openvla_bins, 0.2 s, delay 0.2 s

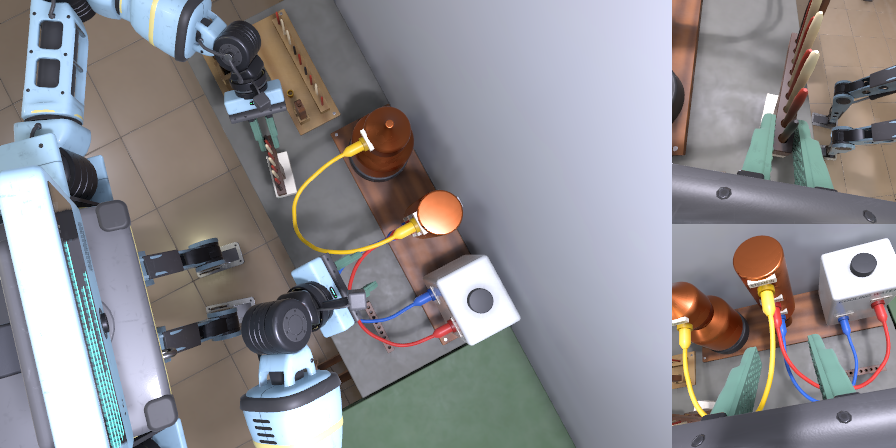R 42 80 813, 58 -27 77, 47 88 -4, 44. L -139 -169 1025, 18 72 67, -97 24 0, 17. Camera 2004, 0 -6 -100

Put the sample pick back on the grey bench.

128 128 128 128 128 128 103 127 129 136 127 128 128 1
